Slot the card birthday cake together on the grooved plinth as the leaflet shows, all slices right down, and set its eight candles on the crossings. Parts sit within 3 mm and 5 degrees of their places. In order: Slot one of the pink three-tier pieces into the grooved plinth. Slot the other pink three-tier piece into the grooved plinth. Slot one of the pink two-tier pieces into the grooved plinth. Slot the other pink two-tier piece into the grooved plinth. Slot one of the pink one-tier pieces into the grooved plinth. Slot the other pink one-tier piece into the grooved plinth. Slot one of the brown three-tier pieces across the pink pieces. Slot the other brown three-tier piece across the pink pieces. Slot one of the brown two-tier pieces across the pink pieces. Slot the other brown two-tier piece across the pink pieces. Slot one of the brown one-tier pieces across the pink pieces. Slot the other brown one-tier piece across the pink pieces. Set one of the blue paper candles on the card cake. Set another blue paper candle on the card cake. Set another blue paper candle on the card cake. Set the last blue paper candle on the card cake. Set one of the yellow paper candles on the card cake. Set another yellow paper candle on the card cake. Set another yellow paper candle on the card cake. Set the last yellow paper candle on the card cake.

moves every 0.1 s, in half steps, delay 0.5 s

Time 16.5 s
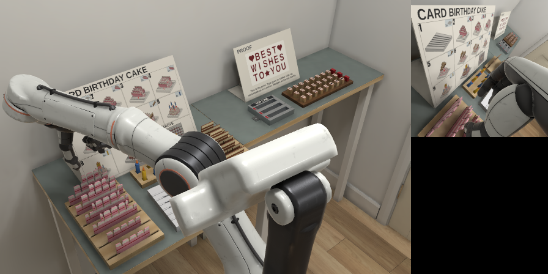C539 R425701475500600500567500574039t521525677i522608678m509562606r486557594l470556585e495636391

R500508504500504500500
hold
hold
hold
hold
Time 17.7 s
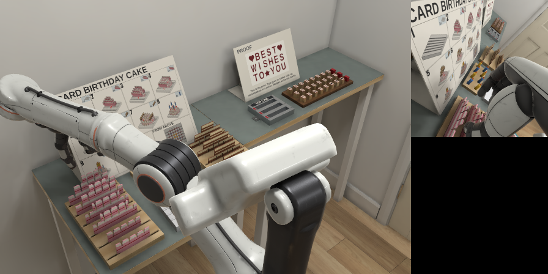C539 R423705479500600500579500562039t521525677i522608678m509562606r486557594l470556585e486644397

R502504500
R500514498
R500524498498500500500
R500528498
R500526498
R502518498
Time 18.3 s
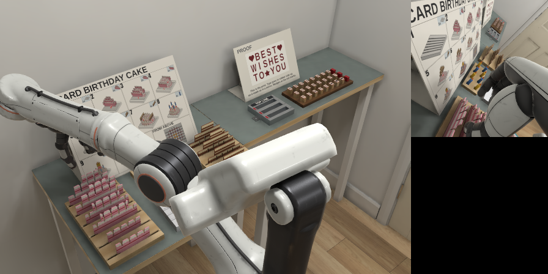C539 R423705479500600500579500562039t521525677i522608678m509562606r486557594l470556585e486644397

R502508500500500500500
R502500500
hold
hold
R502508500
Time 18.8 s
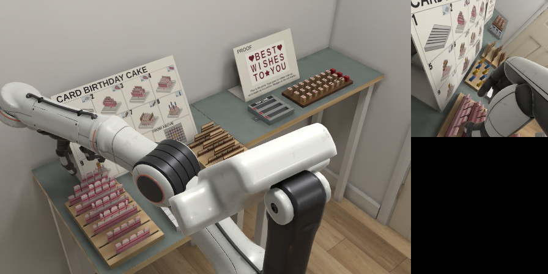C539 R422712478500600499579500562039t521525677i522608678m509562606r486557594l470556585e486645398

R502520500
R502526500
R502526500
R502520500500500500500
R502514500
hold
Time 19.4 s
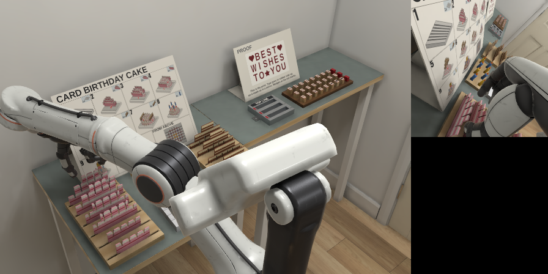C539 R422714478500600499579500562039t521525677i522608678m509562606r486557594l470556585e485645398

hold
R504498500
Rt500506500i500495500
hold
Ri500495500
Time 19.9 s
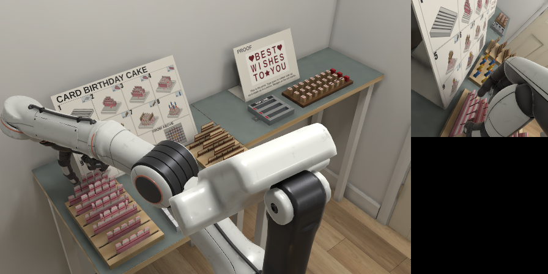C539 R422720478501600499579500562039t521525677i522608678m509562606r486557594l470556585e485646398

Rt500505500i500495500
Ri500495500
Rt500504500i500495500
Rt500500499i500498500
Rt500504499i500495499m500500499r500500499l500500499
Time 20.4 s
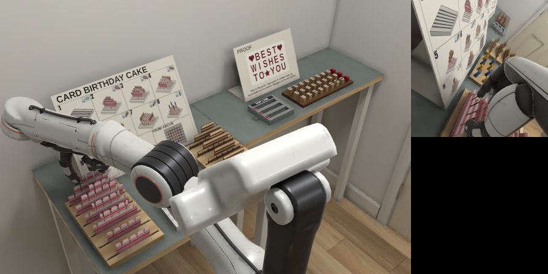C539 R422720478501600499579500562032t522530677i522604678m509562605r486557594l470556585e485646398

Rt500508499i500492498m500499495r500500496l501500496
Rt501509499i501491498l501501496
R502490498m500500495r500500496l501501496
R502478498t501509498m500500495r500500496l501501496
R502464500r500500496
R504454500i500491498m500500496r499501496l500501497
R506438500m500500496r499501496l500501497
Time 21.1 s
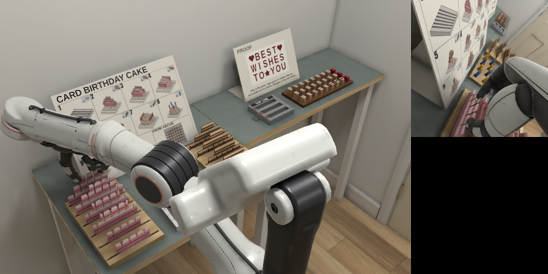C539 R422720478501600499579500562026t521533677i522599678m509561602r486557591l470556582e485646398

R512416499
R528408499m500501496r500501496l500501497
R552412498498502498500
R576434497
R594460498498504498500t500509499m500502498r500502498l500501499
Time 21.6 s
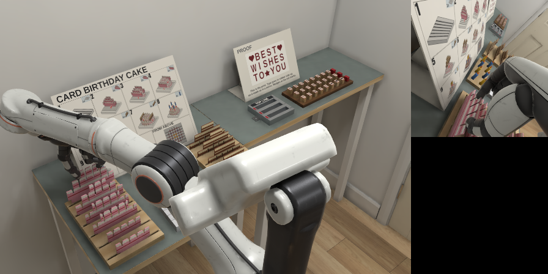C539 R422712478501600499579500562025t522533676i522599678m509561595r486558585l470558577e486645398

R606484495498504498500
R610504495498504498500
R608520495498504496500
R606530495498504496500
R604536495498504496500
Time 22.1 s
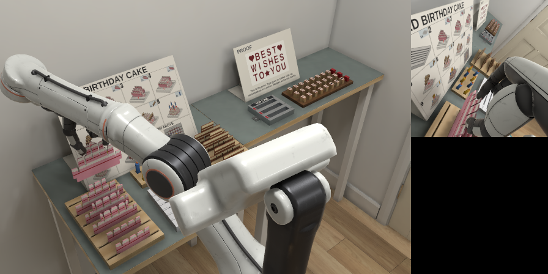C539 R434692478501600498579500561026t522533676i521599678m509562591r486559581l469559573e497636394

R600540495498504496500
R596546496498504496500
R592550496
R580548496500504498500
R564544497500504496500
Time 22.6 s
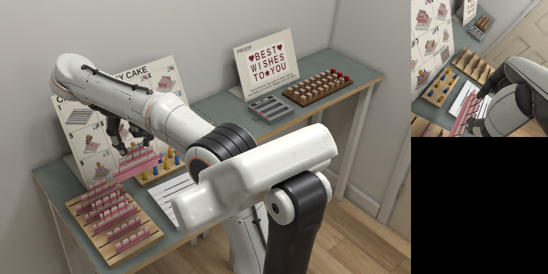C539 R463696477502600496581501558027t521533677i521599678m509564589r486560580l469560572e515625385

R546536496
R528526497
R516518497
hold
hold
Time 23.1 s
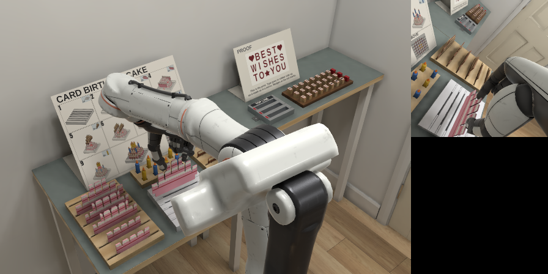C539 R486709476502600494583501556027t521533677i521599678m509564589r486560580l469560572e525622379

hold
hold
hold
R502500500500500502500
R504504500500500504500
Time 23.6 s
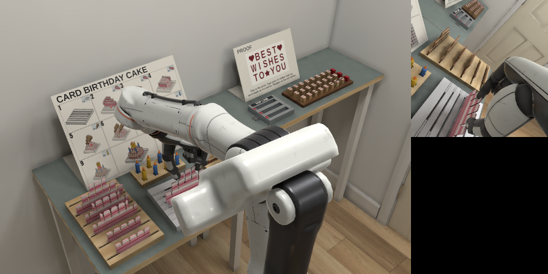C539 R492714475504600494583500555027t521533677i521599678m509564589r486560580l469560572e526622378

R504506500500498504500
R502508498
R502508498
R502510500
R502510500
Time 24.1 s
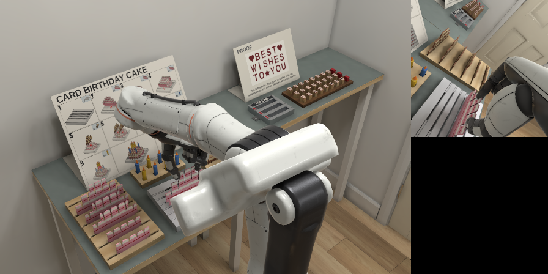C539 R492714475503600494583501555027t521533677i521599678m509564589r486560580l469560572e527622378

R502510500
R502508498
R502508498
R500508500
R500508500
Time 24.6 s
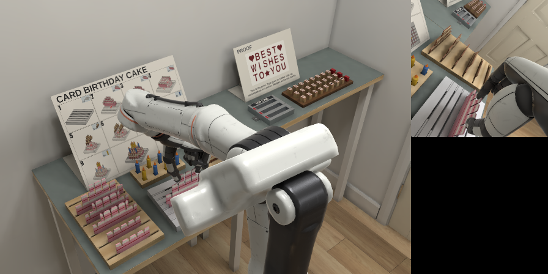C539 R492717475502600494583502556027t521533677i521599678m509564589r486560580l469560572e527622378

R502506500
R502502498t499509498r499501499
hold
hold
R502500500
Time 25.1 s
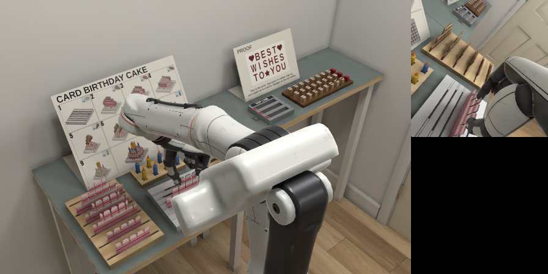C539 R492720475502600494583502556027t521533677i521599678m509564589r486560580l469560572e526622379

hold
hold
hold
Rt500505499i501496499
Rt500499500i500499500
Ri500501500
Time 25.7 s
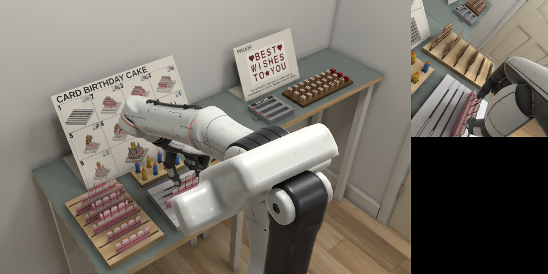C539 R492720475502600494583502556028t520533676i521599678m509564589r485561579l469560572e526622379

Rt500498500i500502500
Rt500498500i500502500
Rt500497500i500503500
Rm500499502r500499501l500499501
Ri500502500m500499507r500498506l501497504
Rt501499500m500499508r500498505l502496506
Ri500501500m500500509r500498509l501498505
R500490498m500500508
R500472498m500498506r500500505l500500502
R488460499m500499504r500500503l501500502
R466454498m500500503r500500503l501500502
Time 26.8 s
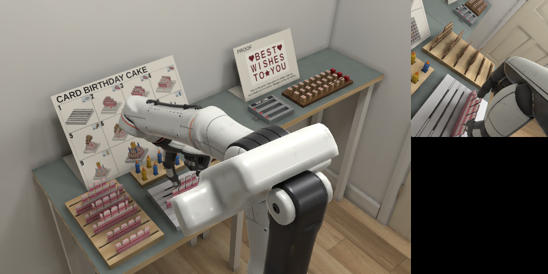C539 R492721475502600494583502556034t520528677i521604678m509563595r486559584l469557576e526622379

R438462493500498500500t500496500i500503500r500500503l501500502
R411474490502496500500r500500502l500500502
R395486489t500497500l500500503
R389492489502498502500i500501500
R387496489500496502500
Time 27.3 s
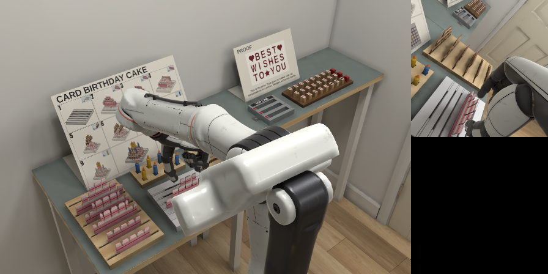C539 R488713475502600495583502556034t521528677i521605678m509561604r486557592l470556581e526622378

R391498489500496502500l501499501
R391502489502496504500
R395504491502496504500
R403508490502496504500
R420512492
